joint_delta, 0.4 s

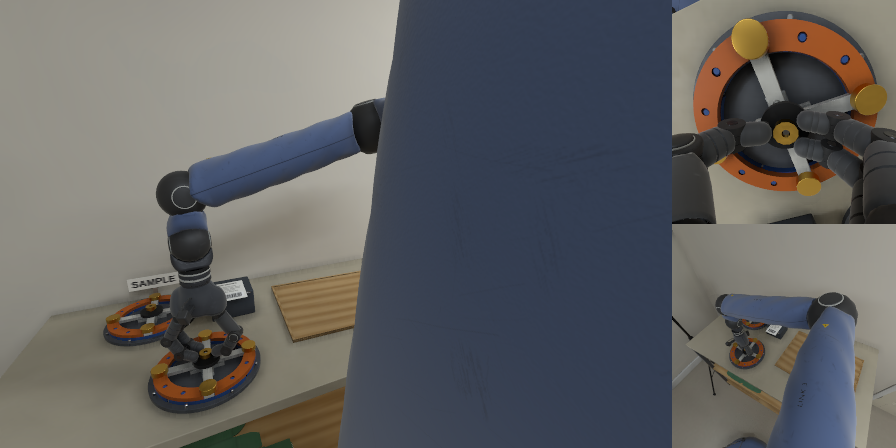R joints 89 3 -107 90 -73 -1 118, 697 171 40, 0 0 -100, 52 85 0, 23, tips 0 -24 158, 15 22 160, -15 22 160. Torso joints 820. Base. Camera 64 229 491, 82 -51 -26, -53 -85 -1

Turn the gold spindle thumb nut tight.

R542484437504562543058501t500500501i500500500m500501500 T502 B500500500
